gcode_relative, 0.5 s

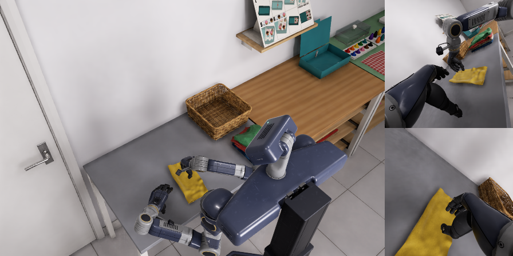R 518 38 865, 2 0 -100, 99 -16 2, 36, tips 15 21 124, 21 72 125, 4 72 125, -12 73 122, -28 75 109. L 406 235 934, 28 -42 -86, -50 71 -50, 96, tips 15 9 124, 21 -103 125, 4 -103 126, -12 -104 122, -27 -100 104. Base. Camera -398 676 2389, 55 -41 -73, -60 -80 0

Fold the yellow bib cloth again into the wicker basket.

T1 G91 G1 X-0.1 Y-0.3 Z-15.4 A0.0 B0.0 C0.0 S43.6
T1 M100 (thumb) -0.2 -4.6 0.0
T1 M100 (index) 0.0 3.9 0.0
T1 M100 (middle) 0.0 3.9 0.0
T1 M100 (ring) 0.0 4.4 0.0
T1 M100 (little) 0.0 3.8 0.0
T2 G91 G1 X0.0 Y0.0 Z0.0 A0.0 B0.0 C0.0 S95.6
